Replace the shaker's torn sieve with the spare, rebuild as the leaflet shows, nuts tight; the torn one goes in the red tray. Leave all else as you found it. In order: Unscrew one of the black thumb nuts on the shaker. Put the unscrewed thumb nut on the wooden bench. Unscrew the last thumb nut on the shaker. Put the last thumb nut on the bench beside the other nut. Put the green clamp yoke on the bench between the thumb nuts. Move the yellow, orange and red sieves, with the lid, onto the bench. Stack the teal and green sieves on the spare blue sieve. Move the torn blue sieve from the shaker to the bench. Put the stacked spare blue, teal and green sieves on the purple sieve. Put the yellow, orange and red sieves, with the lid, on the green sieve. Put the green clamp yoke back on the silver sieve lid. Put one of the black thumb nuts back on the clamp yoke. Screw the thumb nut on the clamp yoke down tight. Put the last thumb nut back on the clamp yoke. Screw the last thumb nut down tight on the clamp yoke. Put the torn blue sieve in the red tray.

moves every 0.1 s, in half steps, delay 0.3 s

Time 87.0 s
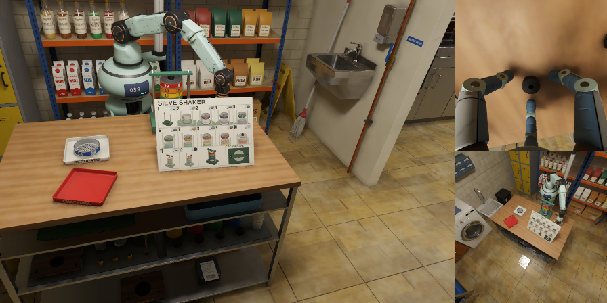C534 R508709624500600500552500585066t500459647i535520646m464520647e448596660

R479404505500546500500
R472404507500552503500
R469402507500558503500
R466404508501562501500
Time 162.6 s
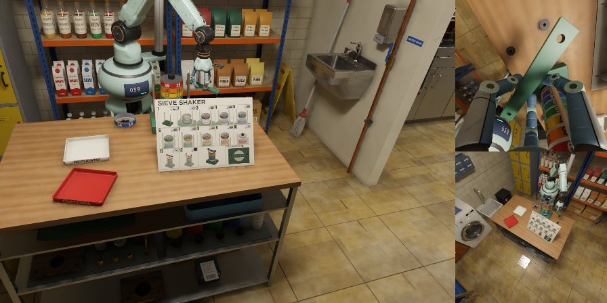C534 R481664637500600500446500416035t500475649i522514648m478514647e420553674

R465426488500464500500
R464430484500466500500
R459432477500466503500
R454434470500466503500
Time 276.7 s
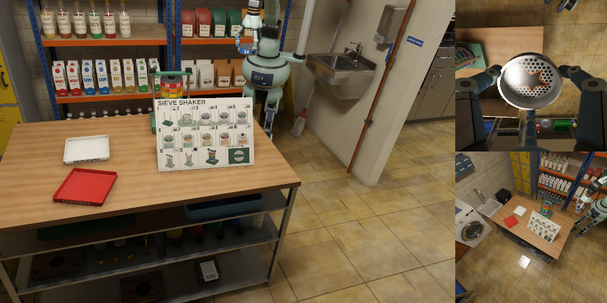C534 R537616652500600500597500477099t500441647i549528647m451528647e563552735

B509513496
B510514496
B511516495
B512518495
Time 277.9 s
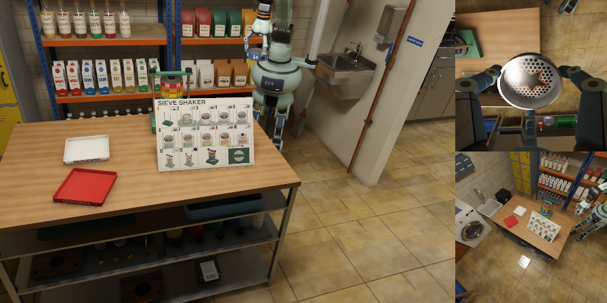C534 R547616634500600500596500473099t500441647i549528647m451527647e577552716

B519527492
B521529491
B522530491
B522530491
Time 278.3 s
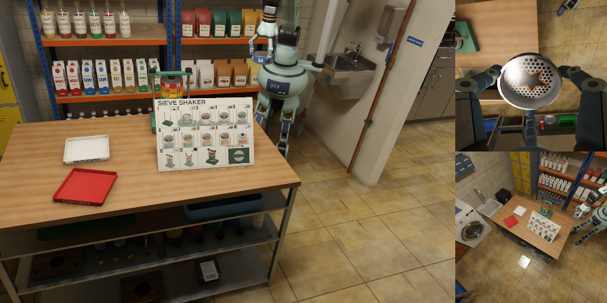C534 R553616624500600500596500471099t500441647i549528647m451527647e584552706

B522531491
Rt499518500i479487498m523487497 B523532490
B524533490
B525534490
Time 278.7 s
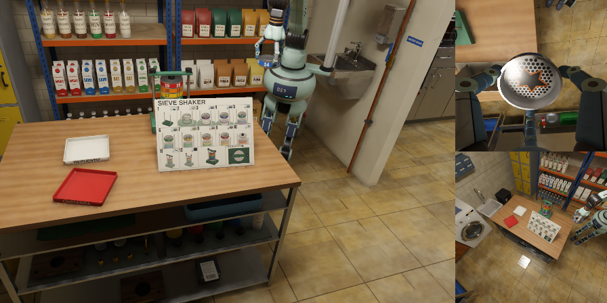C534 R559616612500600500595500468099t500441647i549528647m451527647e592552693

B525534490
B525534490
B525535489
B526536489
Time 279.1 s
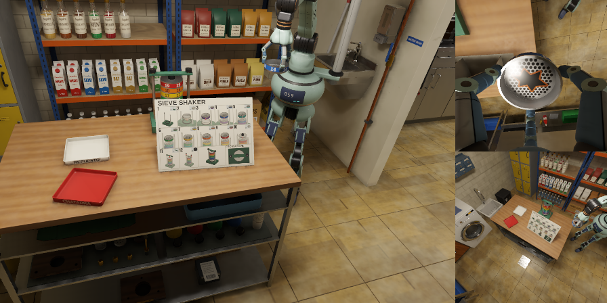C534 R565616598500600500594500465099t500441647i549528647m451527647e601552679

B527537489
B528538489
B527538489
B527538488
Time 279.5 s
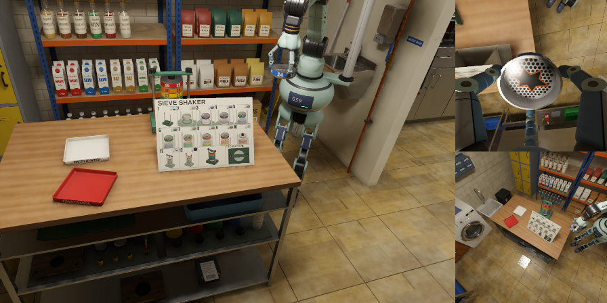C534 R571616584500600500592500462099t500441647i549528647m451527647e610552663

B528539488
B529539488
B529539488
B529540488
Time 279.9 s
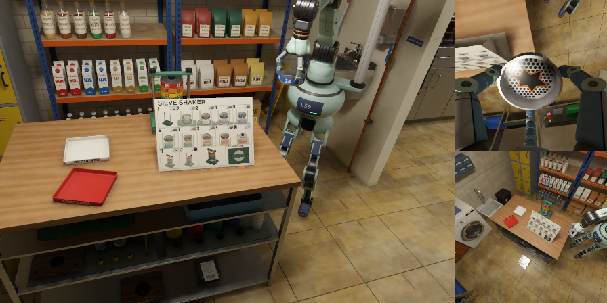C534 R578616568500600500591500458099t500441647i549528647m451527647e619552646

B529540488
B530540488
B529540488
B530541488
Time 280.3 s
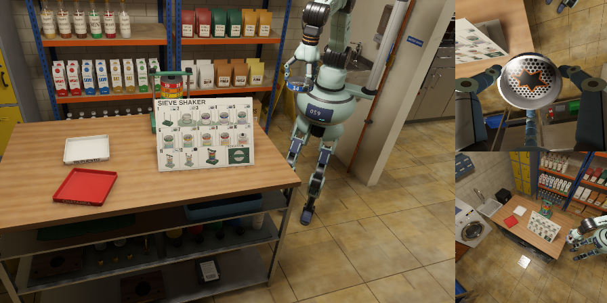C534 R583616551500600500589500455099t500441647i549528647m451527647e627552628

B530541488
B530541488
B529540488
B529539488
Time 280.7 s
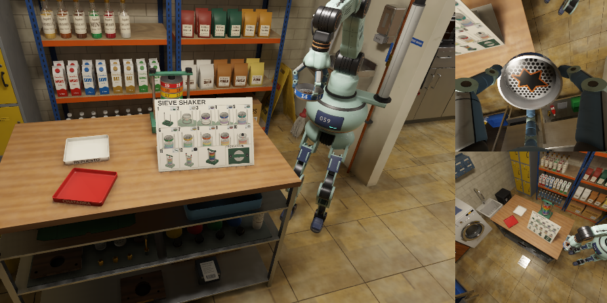C534 R589616534500600500588500452099t500441647i549528647m451527647e635552609

B529540488
B529540488
B529539488
B529539488
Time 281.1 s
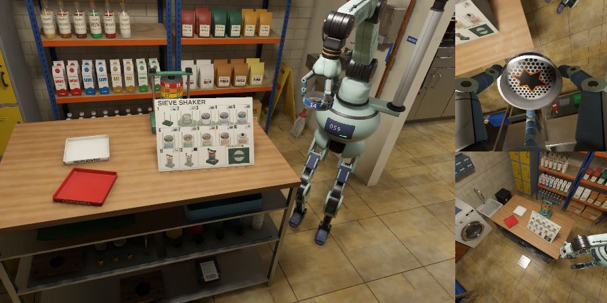C534 R593616517500600500586500449099t500441647i549528647m451527647e643552590

B528539488
B528539488
B528539489
B528539489
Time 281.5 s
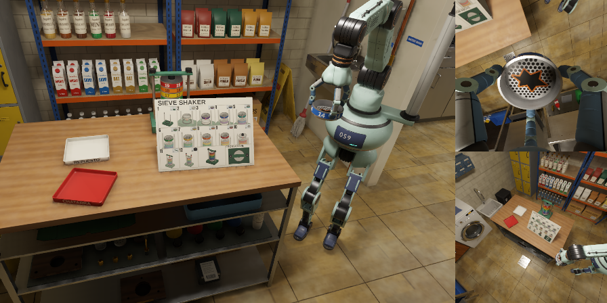C534 R597616500500600500584500446099t500441647i549528647m451527647e649552571

B527537489
B526536489
B526535489
B525535489
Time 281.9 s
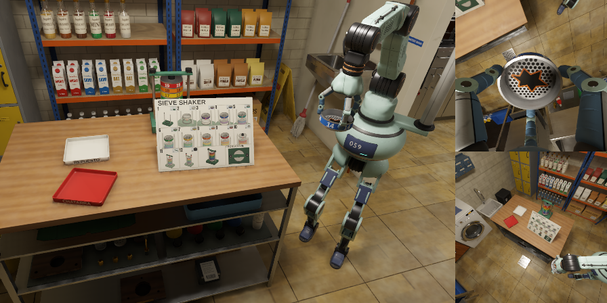C534 R601616483500600500582500443099t500441647i549528647m451527647e655552552

B525534490
B525534490
B524533490
B523532490
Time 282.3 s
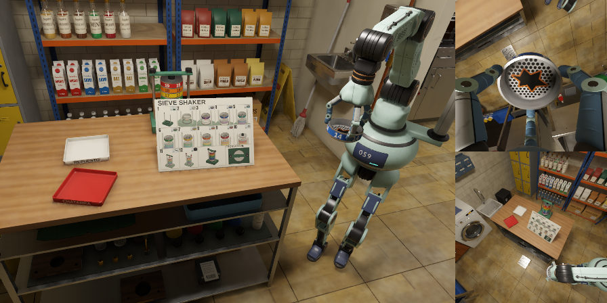C534 R603616468500600500580500440099t500441647i549528647m451527647e660552535

B522531491
B522530491
B522530491
B520528492
